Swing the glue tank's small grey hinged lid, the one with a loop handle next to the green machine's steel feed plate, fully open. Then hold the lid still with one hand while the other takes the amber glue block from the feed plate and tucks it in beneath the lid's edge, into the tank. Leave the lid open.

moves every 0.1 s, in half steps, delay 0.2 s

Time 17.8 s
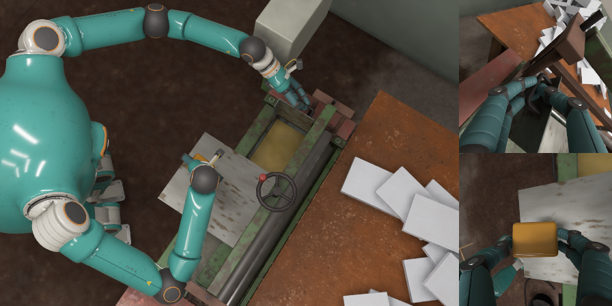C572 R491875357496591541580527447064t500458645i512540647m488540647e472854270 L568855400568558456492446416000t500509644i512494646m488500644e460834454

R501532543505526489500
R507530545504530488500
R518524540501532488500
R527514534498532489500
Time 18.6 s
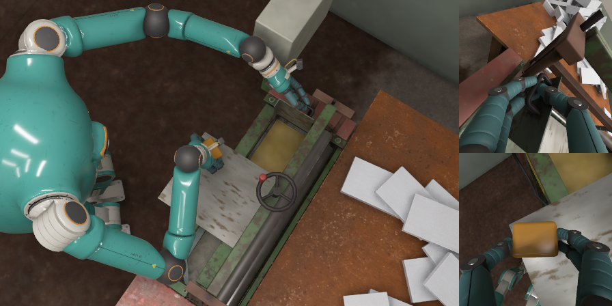C572 R497884372523589538558519421064t500459645i512540647m488540647e471863283 L568855400568558456492446416000t500509644i512494646m488500644e460834454

R577488509491532491500e544452532
R580492509491532491500e541450532
R586494510491532491500e532458541
R587496513494532491500e529456545
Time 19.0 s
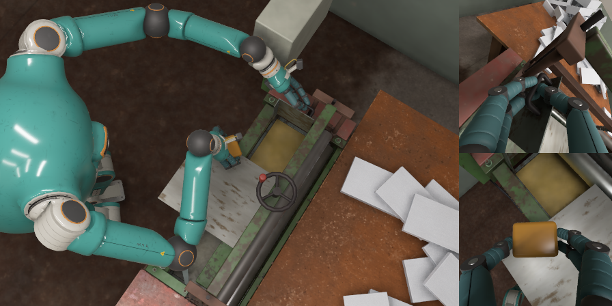C572 R515882375537590523536510407064t500458645i512540647m488540647e479856292 L568855400568558456492446416000t500510644i512495645m488501643e460834454

R588500514496532492500e528454547
R589500513496532492500
R581502514495530494500
R568506515495526494500e515462558
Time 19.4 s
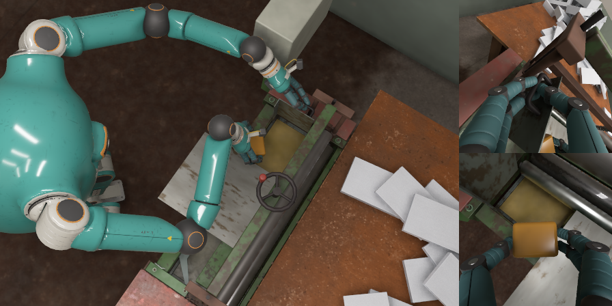C572 R534882377546588509512503401064t500458645i512540647m488540647e485846301 L568855400568558456492446416000t500510644i512495645m488501643e460834454

R550516516496518495500e509470546
R533524516
R517524514500502500500
R510514510
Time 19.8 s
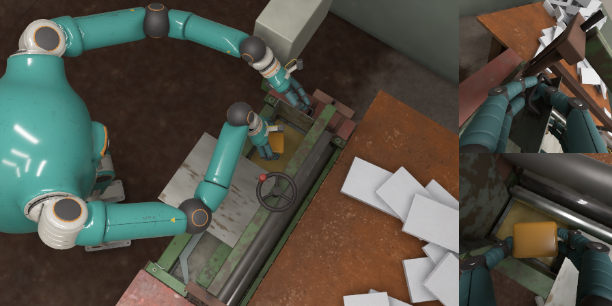C572 R547884380550587498496500400064t500458645i512540647m488540647e488839313 L568855400568558456492446416000t500510644i512495645m488501643e460834454

hold
hold
hold
R506518499
